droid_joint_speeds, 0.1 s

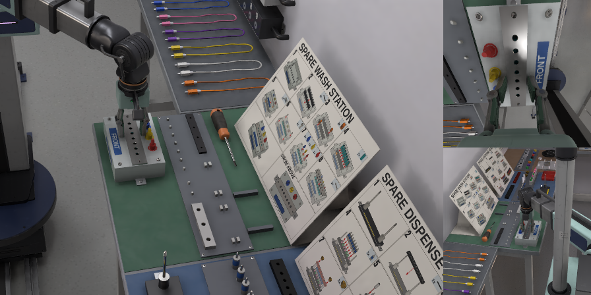R joints -42 85 81 81 0 -86 42, 508 412 61, 0 -1 -100, 1 -100 1, 41. Torso joints 699. Base. Camera 1760 216 1137, -71 25 -66, 25 96 9

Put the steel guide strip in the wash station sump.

[0.00, 0.08, -0.003, -0.003, 0.00, -0.08, 0.00, 0.47, 0.000, 0.000, 0.000, 0.00]
